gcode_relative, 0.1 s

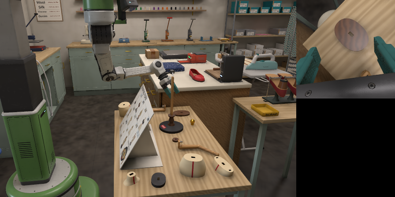R 770 248 131, 49 -36 -80, -60 -80 -1, 94. Base. Camera 412 -1191 654, 12 93 -35, 99 -13 -1

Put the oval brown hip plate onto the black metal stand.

G91 G1 X5.2 Y-5.4 Z-8.9 A-0.8 B-1.5 C6.6 S94.0
